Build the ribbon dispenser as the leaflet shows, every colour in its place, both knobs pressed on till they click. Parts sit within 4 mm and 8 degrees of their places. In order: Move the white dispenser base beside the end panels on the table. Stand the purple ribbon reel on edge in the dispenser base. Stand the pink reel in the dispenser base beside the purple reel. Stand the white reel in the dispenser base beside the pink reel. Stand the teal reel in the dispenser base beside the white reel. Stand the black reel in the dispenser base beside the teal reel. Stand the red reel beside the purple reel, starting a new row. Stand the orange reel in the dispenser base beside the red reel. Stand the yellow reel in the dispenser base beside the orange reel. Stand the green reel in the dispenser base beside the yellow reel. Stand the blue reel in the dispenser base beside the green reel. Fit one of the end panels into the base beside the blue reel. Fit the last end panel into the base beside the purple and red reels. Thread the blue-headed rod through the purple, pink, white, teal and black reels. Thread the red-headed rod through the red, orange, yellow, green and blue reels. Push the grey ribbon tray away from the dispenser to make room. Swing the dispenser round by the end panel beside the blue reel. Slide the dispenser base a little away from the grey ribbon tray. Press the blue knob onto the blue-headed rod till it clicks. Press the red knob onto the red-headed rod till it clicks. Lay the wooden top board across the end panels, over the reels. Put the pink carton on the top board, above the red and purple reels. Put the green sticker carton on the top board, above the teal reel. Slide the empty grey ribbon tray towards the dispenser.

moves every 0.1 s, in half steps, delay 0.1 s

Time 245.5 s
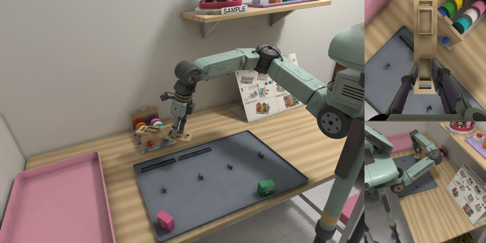C530 R485620451477597510541500591033e578567489

R449492559502540502500
R449496561502540502500
R449496561502540502500
R449496559502540502500
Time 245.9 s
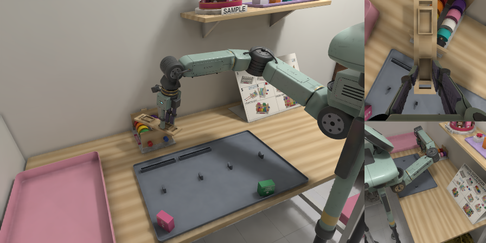C530 R474618464481597517566500576033e570567484

R449496559502538502500
R451498557502538502500
R451500557500536500500
R459510549502528500500
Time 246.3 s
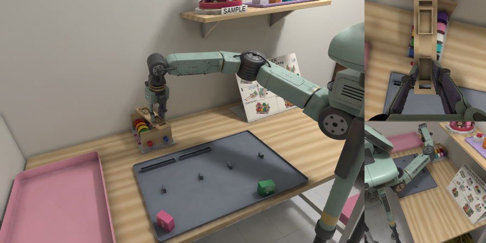C530 R463617477487597521584500554033e561569476

R469516540502518502500
R482518528502510502500
R492516518502504502500
hold
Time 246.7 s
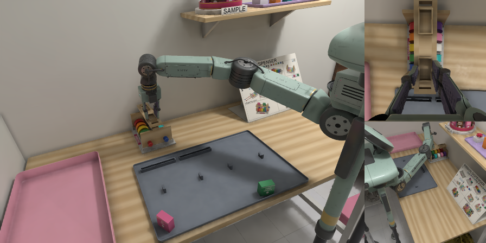C530 R457620485490597523592500540033e552573468

R500502502
hold
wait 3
R500502500
R498506502
